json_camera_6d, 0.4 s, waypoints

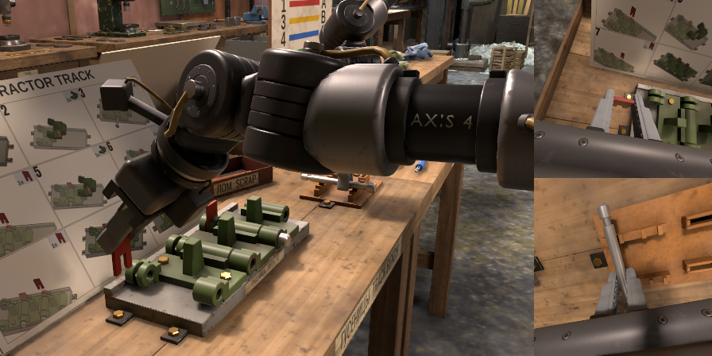R 144 9 1025, -4 97 24, 45 -20 87, 11. L -153 58 585, -60 61 53, 45 -29 84, 25. Base. Camera 380, 0 -95 -33
{"right": {"position": [0.144, 0.009, 1.025], "rotation": [-0.892, -0.148, 0.428, 0.451, -0.200, 0.870], "gripper": 0.011}, "left": {"position": [-0.153, 0.058, 0.585], "rotation": [-0.666, -0.740, 0.096, 0.448, -0.294, 0.844], "gripper": 0.025}, "base": [0.000, 0.000, 0.000]}

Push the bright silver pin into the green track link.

{"right": {"position": [0.168, 0.031, 0.880], "rotation": [-0.894, -0.143, 0.425, 0.441, -0.105, 0.891], "gripper": 0.000}, "left": {"position": [-0.153, 0.058, 0.584], "rotation": [-0.666, -0.740, 0.096, 0.448, -0.294, 0.844], "gripper": 0.010}, "base": [0.000, 0.000, -0.001]}
